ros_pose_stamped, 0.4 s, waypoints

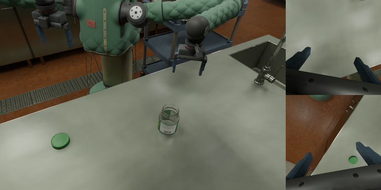R 638 56 293, 0 0 -100, 0 100 0, 110. L 498 597 167, 0 0 -100, 10 -99 0, 110. Camera 1266 565 700, -71 -16 -69, -25 97 4
right_pose: {position: {x: 0.6381, y: 0.0564, z: 0.2930}, orientation: {x: 0.000, y: -1.000, z: 0.001, w: 0.001}}
right_gripper: {position: 0.1100}
left_pose: {position: {x: 0.4976, y: 0.5973, z: 0.1666}, orientation: {x: -0.999, y: -0.051, z: 0.002, w: 0.002}}
left_gripper: {position: 0.1100}

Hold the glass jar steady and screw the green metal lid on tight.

right_pose: {position: {x: 0.6389, y: 0.0564, z: 0.2921}, orientation: {x: 0.000, y: -1.000, z: 0.001, w: 0.001}}
left_pose: {position: {x: 0.5005, y: 0.5203, z: 0.0958}, orientation: {x: -0.987, y: -0.158, z: 0.001, w: 0.000}}
